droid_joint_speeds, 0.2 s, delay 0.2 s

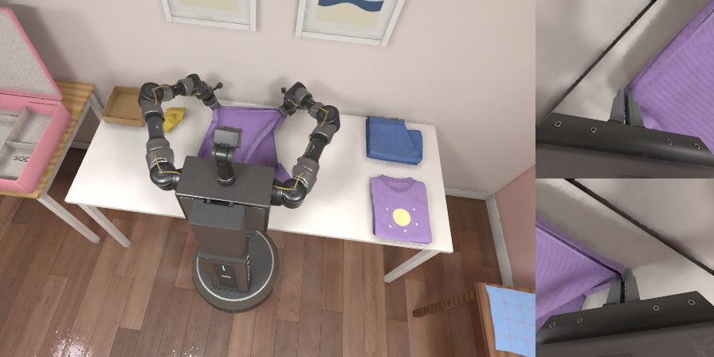R joints 99 22 -108 74 -59 3 -81, 693 -181 870, 31 16 -94, 69 -71 11, 4. L joints 103 27 -119 81 -44 7 -91, 690 192 866, 35 -27 -90, -83 -54 -16, 4. Torso joints 644. Base. Camera -547 -194 2344, 48 3 -88, 13 -99 4

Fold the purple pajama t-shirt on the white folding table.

[0.04, 0.02, -0.14, 0.01, 0.14, 0.09, -0.65, 0.95, -0.04, 0.11, -0.04, 0.00, 0.23, 0.12, -0.47, 1.00, 0.000, 0.000, 0.000, 0.00]
